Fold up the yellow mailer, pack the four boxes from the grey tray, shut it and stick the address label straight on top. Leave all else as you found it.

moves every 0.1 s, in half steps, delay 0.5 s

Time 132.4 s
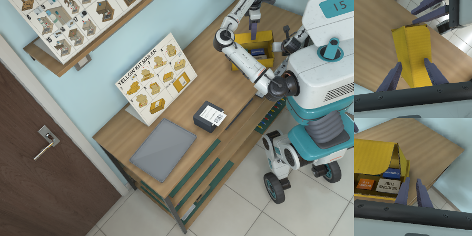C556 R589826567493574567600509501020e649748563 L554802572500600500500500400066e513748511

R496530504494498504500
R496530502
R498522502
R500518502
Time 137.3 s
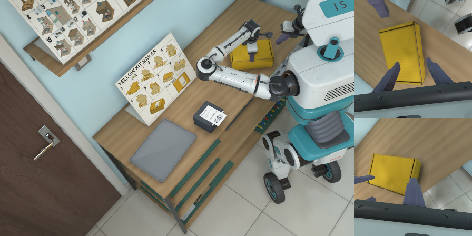C556 R588819570461587531592539507000e686753571 L550817555510593535498535406078e489761479

L464514474526510478500e531530436
L480508484516508488500e518522468
L492506492506504494500e506506492
Le502502496
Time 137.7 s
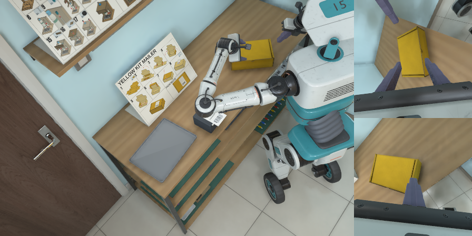C556 R589815569461587531592539507000e687752570 L539806546541572556499562422070e488775438

hold
hold
hold
hold
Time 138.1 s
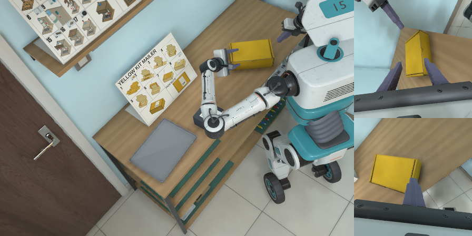C556 R589815569461587531592539507000e687752570 L531808540558550564506576436066e496782421

hold
hold
hold
B500500502
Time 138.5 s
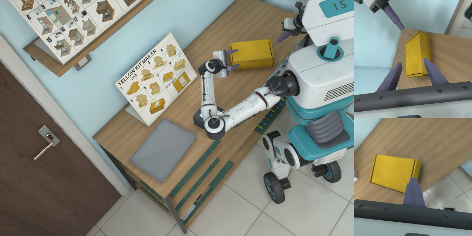C556 R589816569461587531592539507000e687752570 L531808539559549564506577436066e496782421

L502502500 B501500508
B501500518
B502500530
L498500498 B503500540
R498500500 B503500549
L498500500 B503500558
B504500565
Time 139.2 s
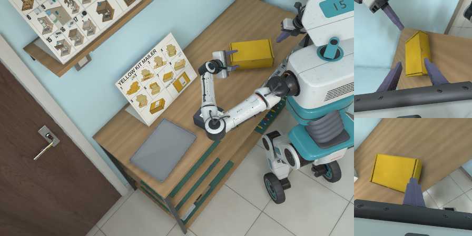C556 R587816569461587530592539509000e686752571 L530808538558549565507576436066e496782420

B505501571
L500500500 B505501575
R498500498 B505500577
B505500578
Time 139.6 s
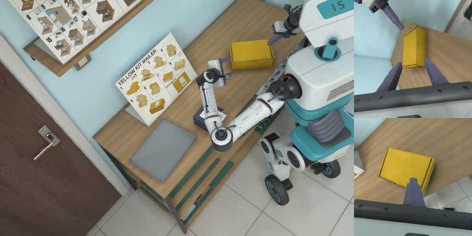C556 R574816564457587525590539520000e673752578 L521808526549549572515576437066e502782407

L500500500 B505500578
B504501577
B504501573
B504500568
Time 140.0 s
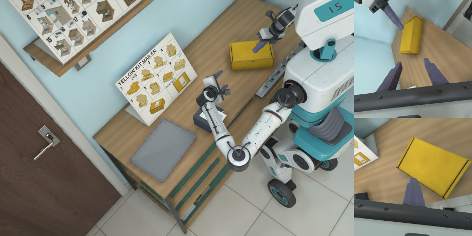C556 R552816553453587515583539540000e647752588 L509808504532549581529576442066e517782384

L500500502 B504500561
R502500502 B503500553
B503500544
B502500535
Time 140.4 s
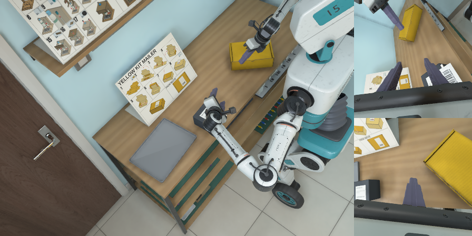C556 R533816535450587504572539558000e617752591 L503808477512549586541576451066e538783363

R500500502 L500500502 B502500525
L500500502 B501500513
R500500502 L500500504
hold
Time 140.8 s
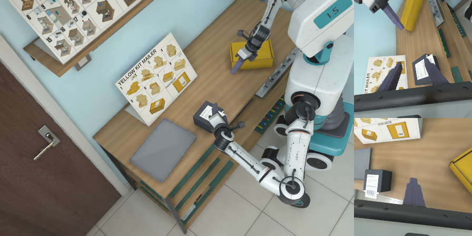C556 R522816519451587495560539570000e593752589 L502808457497549587549576459066e559782350

hold
hold
R510500514498504498500 L500512502
R522500534498510496500 L500526504
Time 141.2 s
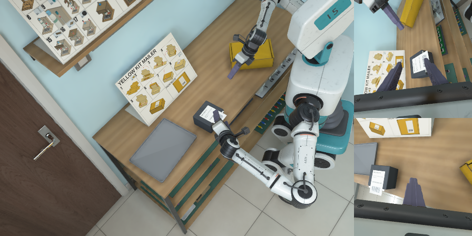C556 R519816514451587492556539573000e583752587 L503808450491549587552576462066e568782346

R539500562496520492500 L498542508500502500500
R553500584494526486500 L498552510500504500500
R563502599492530484500e586508553 L498546508
R569502607492534484500e596510549 L498532506
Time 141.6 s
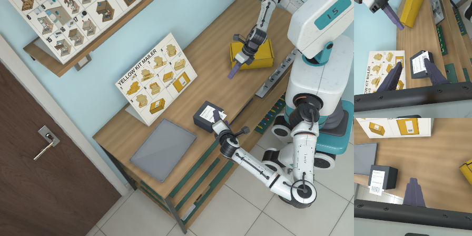C556 R519816514451587492556539573000e584752588 L503809451491549587552576462066e567782346

R573500609492536484500e602518543 L500516502
R573502607492534482500e602522535
R571502607494534482500
R571500609494534482500
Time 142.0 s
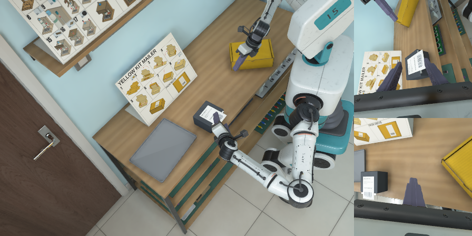C556 R528816529457590495570537562000e593754595 L503818453493549587551576461066e565782346

R571500609492536482500
R571500607492534482500
R569500601494532482500
R561500593496530484500
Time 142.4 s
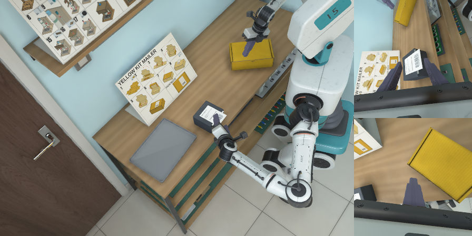C556 R543816552467594499587531539000e616757606 L502821453493549587551576461066e564781346

R545500570496524488500
R528500544498514492500
R514500522500506496500
hold
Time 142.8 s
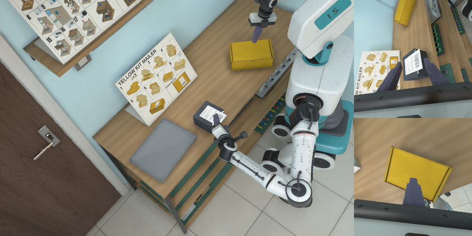C556 R559816576479598500597521514000e637765609 L502821453493549587551576461066e565781346

hold
hold
L496510510
L494520522
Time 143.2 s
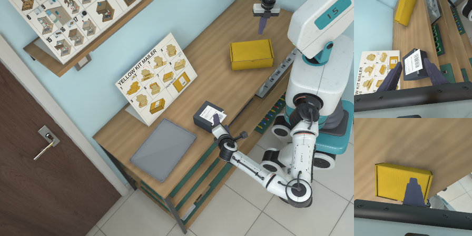C556 R567816589486599499599514499000e647769608 L502821453493549587551576461066e565781346

L492526534
L492528538
L494524536
L496518528
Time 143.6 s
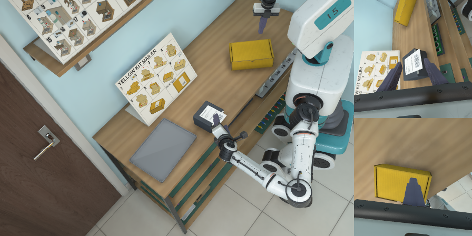C556 R567816589486599500599514499000e647769608 L502821453493549587551576461066e565781346

L498508516
hold
hold
L500500498500500500460
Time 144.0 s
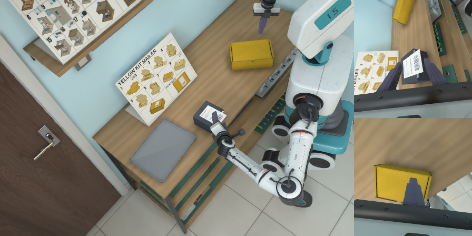C556 R567816589486599500599514499000e647769608 L501827461493549587551576461066e557779348

L500500500500500500460
L500500500500500500460
hold
hold
L498500500500500500460
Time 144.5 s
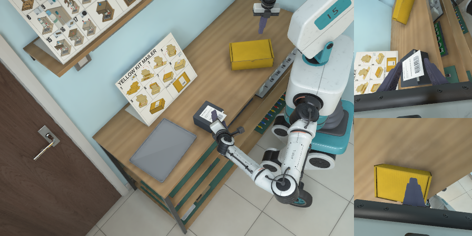C556 R567816589486599500599514499000e647769608 L500828464493549587551576461066e553778350

L500500500500500500474
hold
hold
hold
hold
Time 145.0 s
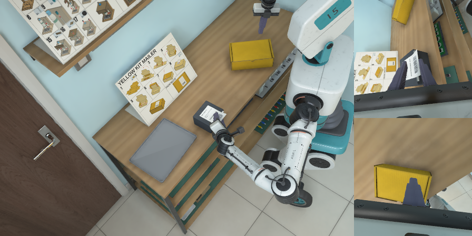C556 R567816589486599500599514499000e647769608 L500828464493549587551576461026e554778350

hold
hold
hold
L498486502
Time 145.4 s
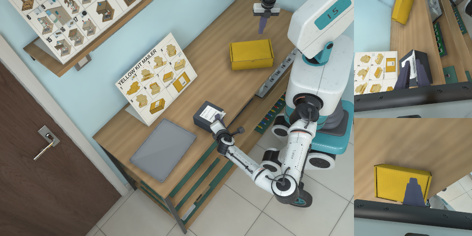C556 R567816589486599500599514499000e647769608 L501829463494550586552575460007e554778350

L496470502
L492456506
L490450508
L488440510
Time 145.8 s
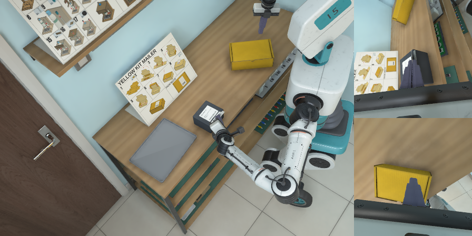C556 R567816589486599500599514499000e647769608 L500828464493549587551576461000e554778350

L488436512
L496440518502504500500
L506450528502506500500
L527472558500514500500
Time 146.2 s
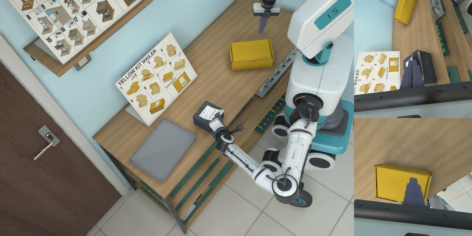C556 R567816589486599500599514499000e647769608 L500823464493549587551576461000e554778350

L547492590500522502500
L557502610500526500500e418468557
L563502615500528500500e413462571
L565500617502528500500e413464587
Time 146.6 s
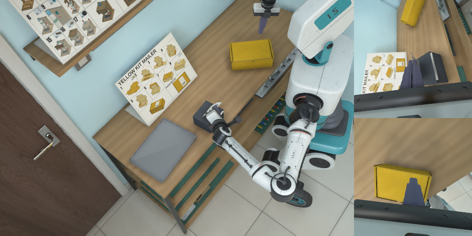C556 R567816589486599500599514499000e647769608 L498810467494549587551576460000e551777351

L565502617502530500500
L565502615500530500500
L565500617500528500500e431486619
L565500617502528500500e441494631
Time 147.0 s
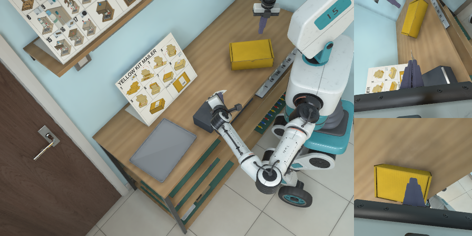C556 R567816589486599500599514499000e647769608 L506807484507550587545576453000e537772359

L563502617502530500500e453504630
L563502615502530500500e465524634
Re502492498 L563502615500528502500
L563502615500528502500e493532646
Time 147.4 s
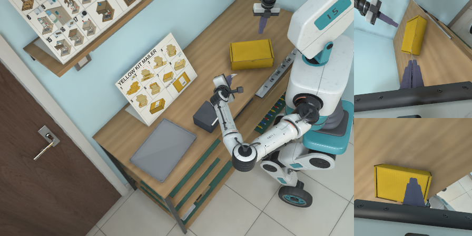C556 R567816589486599500599514499000e647769608 L520807510526550583533576444000e519766381

L561500615502528500500e507550644
L557502612502526500500e523546642
L553502602502524500500e537524636
L541502576502518500500
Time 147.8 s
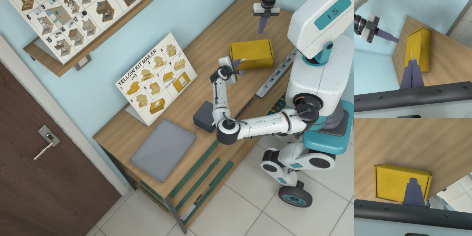C556 R567816589486599500599514499000e647769608 L534807535544549575520576438000e508767410

L524500548502510500500
L508500522500504500500
hold
hold
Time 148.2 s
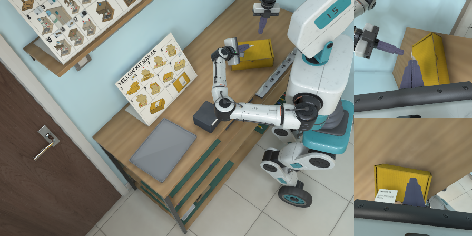C556 R567816589486599500599514499000e647767608 L548807560559549564506576436000e509775442

hold
L500500500
L500502500
L498510502
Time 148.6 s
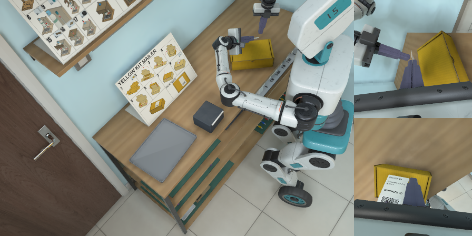C556 R567816589486599500599514499000e647768608 L554808572566549557499576435000e515777458

L498520502
L498526500
L498526496
L498528488
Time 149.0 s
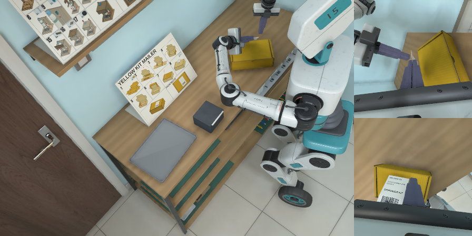C556 R567816589486599500599514499000e647768608 L554808572565549558500576435000e515777458

R498502500 L500530480502500502500
R490510494 L500534476504500502500
R482518490 L500536476506500500500
R474528484 L500540478508500498500
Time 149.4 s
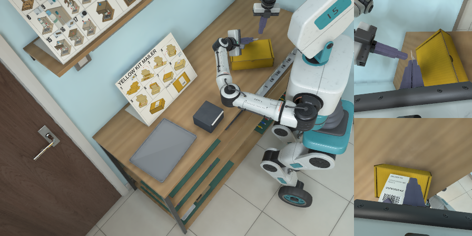C556 R567816589486599500599514499000e647768608 L554811572565549558500576435000e515779458

R468534482 L498538484508500500500
R468536482 L500534490508502500500
R472536482 L500526494506502500500e500520490
R482538486 L500516496
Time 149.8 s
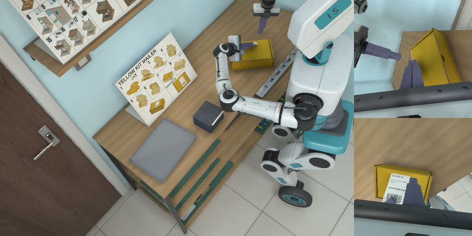C556 R567817589486599500599514499000e646768608 L554818568565549559499577437000e514784454

R492538490
R498534494 L500500500
R500526498 L500500500500500500514
R500516500
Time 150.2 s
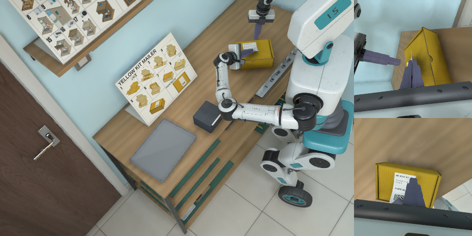C556 R560823585486599500599514499000e640767609 L554826565565545561499581442000e513792448

hold
hold
hold
hold
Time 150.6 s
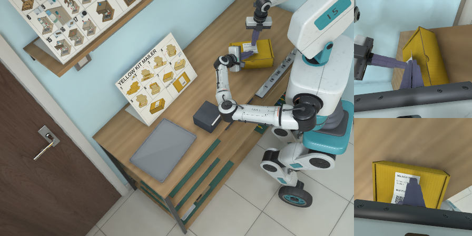C556 R558831583486599500599514499000e637768609 L554828564565544562499582443000e513793448

L498500500
L490494492
L480486484
L474484478
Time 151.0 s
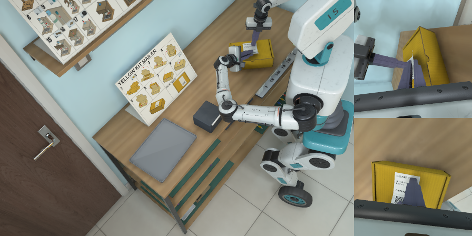C556 R558832583486599500599514499000e637768609 L554828564565544562499582443014e513793448

L474486480
L484490488
hold
hold
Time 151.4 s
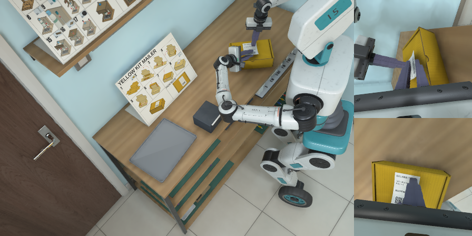C556 R558832583486599500599514499000e637768609 L553827563565544562499582443014e512793447

hold
hold
hold
L498502504
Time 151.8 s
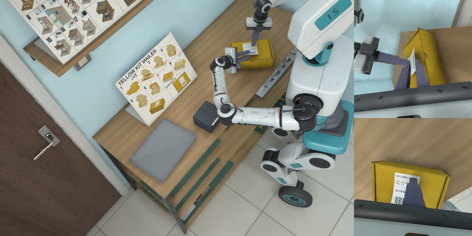C556 R558832583486599500599514499000e637768609 L548824559565544562499582443014e511792443

hold
hold
hold
L500492512498500500486
L504484526492500500500
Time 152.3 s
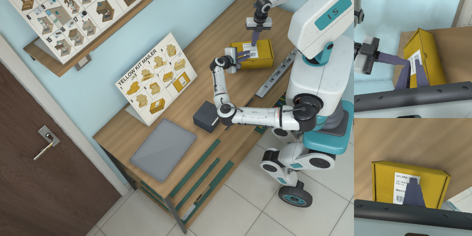C556 R558832583486599500599514499000e637768609 L548824559565544562499582443014e511792443

L510490544476500500500e519448566
L516506556464500500500
L517520558468498502500
L512534552478498502500
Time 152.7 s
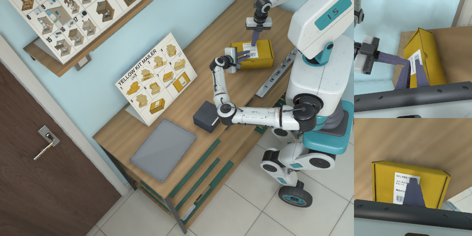C556 R558832583486599500599514499000e637768609 L548824560565544562499582443014e511792443

L504536534488498500500
L500532516
L498520492
L498510474500500502500
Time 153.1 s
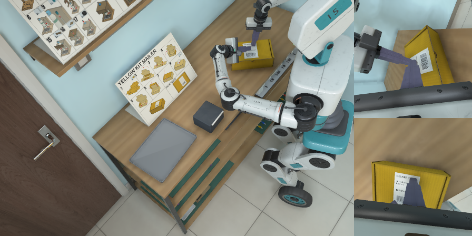C556 R558832583486599500599514499000e637768609 L551823569566554552499570429000e515783457

L498512456
L496514444e464492446
L495510442
L498502450
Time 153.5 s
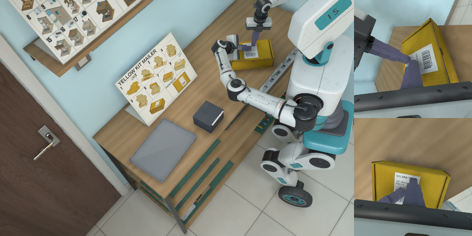C556 R558832583486599500599514499000e637768609 L552829575565558549500564424000e523784469

L498490464
L498478480
L498482492
hold
